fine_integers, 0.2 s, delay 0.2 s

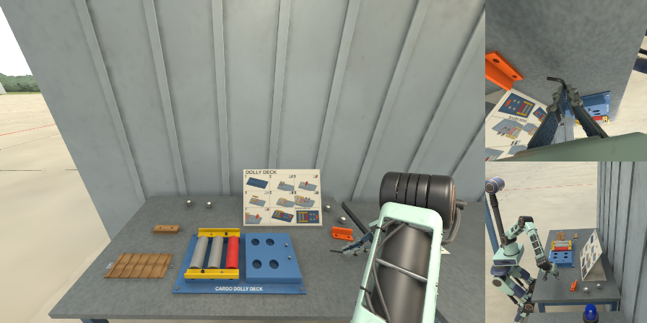R 456 -290 70, 21 57 -80, -97 19 -11, 5. Base. Camera 13 135 663, 91 0 -41, 0 -100 0
45641,-28998,6982,-16523,19377,4220,520,0,0,0

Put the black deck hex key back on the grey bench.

46146,-35020,3962,-13590,21459,4620,24,0,11,1
